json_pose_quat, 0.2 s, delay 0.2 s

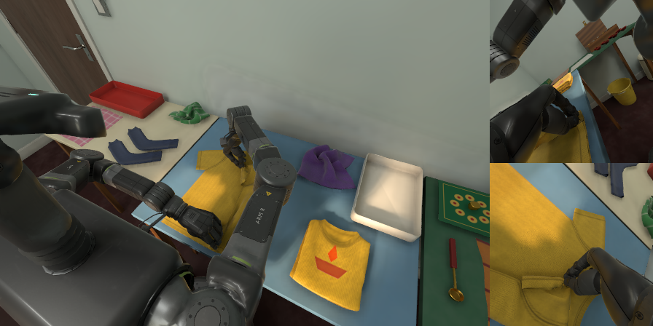R 559 24 28, -1 -47 -88, 0 88 -47, 0, tips 17 43 124, 22 51 126, 8 50 125, -12 47 122, -28 49 109. L 234 -52 26, 0 -47 -88, 0 88 -47, 0, tips 16 -39 124, 22 -51 126, 7 -49 125, -12 -47 122, -28 -49 109. Base. Camera 33 -304 725, 57 34 -74, 46 -89 -5
{"right": {"position": [0.559, 0.024, 0.028], "rotation": [0.003, 0.000, -0.970, 0.245], "gripper": 0.000, "thumb": [0.017, 0.043, 0.124], "index": [0.022, 0.051, 0.126], "middle": [0.008, 0.050, 0.125], "ring": [-0.012, 0.047, 0.122], "little": [-0.028, 0.049, 0.109]}, "left": {"position": [0.234, -0.052, 0.026], "rotation": [0.001, 0.000, -0.970, 0.244], "gripper": 0.000, "thumb": [0.016, -0.039, 0.124], "index": [0.022, -0.051, 0.126], "middle": [0.007, -0.049, 0.125], "ring": [-0.012, -0.047, 0.122], "little": [-0.028, -0.049, 0.109]}, "base": [0.000, 0.000, 0.000]}

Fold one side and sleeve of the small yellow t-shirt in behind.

{"right": {"position": [0.558, 0.028, 0.027], "rotation": [0.002, 0.001, -0.969, 0.245], "thumb": [0.021, 0.082, 0.100], "index": [0.018, 0.026, 0.113], "middle": [0.005, 0.040, 0.119], "ring": [-0.012, 0.048, 0.122], "little": [-0.028, 0.050, 0.109]}, "left": {"position": [0.234, -0.051, 0.025], "rotation": [0.000, -0.001, -0.968, 0.250], "thumb": [0.021, -0.080, 0.101], "index": [0.018, -0.025, 0.113], "middle": [0.005, -0.037, 0.119], "little": [-0.028, -0.050, 0.109]}}
